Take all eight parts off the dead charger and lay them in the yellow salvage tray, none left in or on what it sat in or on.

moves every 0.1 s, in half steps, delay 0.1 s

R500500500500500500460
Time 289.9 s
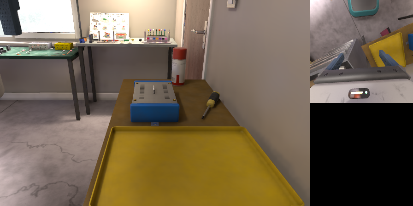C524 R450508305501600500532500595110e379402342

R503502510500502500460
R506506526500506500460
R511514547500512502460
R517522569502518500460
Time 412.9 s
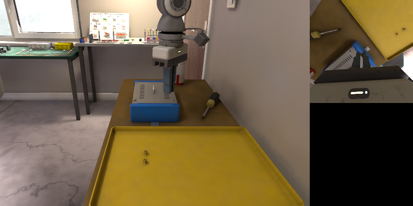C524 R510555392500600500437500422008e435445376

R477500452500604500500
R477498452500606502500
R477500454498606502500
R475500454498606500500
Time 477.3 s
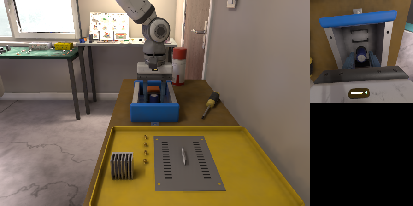C524 R500574419500600500400500496044e435454392

R500498500500500500460
hold
R500498500
hold
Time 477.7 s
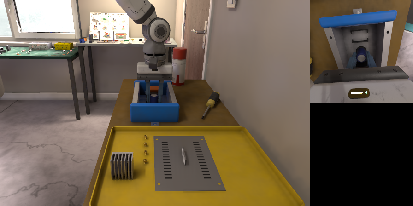C524 R500574419500600500400500496028e435454392

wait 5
R500490500
R500484500
R500478500
R500476500
R500478500
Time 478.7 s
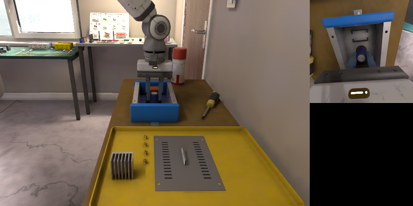C524 R500571419500600500400500496028e434452392

R500478500
R498460500
R498442498
R497432492
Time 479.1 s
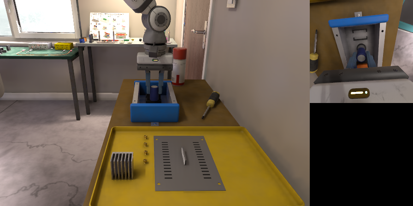C524 R500563419500600500400500496028e432447390

R495432480
R489446457
R483462429
R479482407
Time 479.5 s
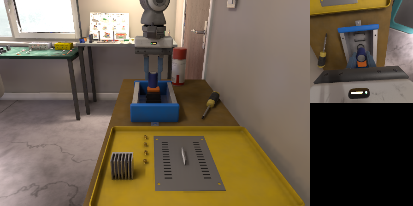C524 R498552411500600500400500496028e427438384

R477494395
R474500392
R474498390
R474498390
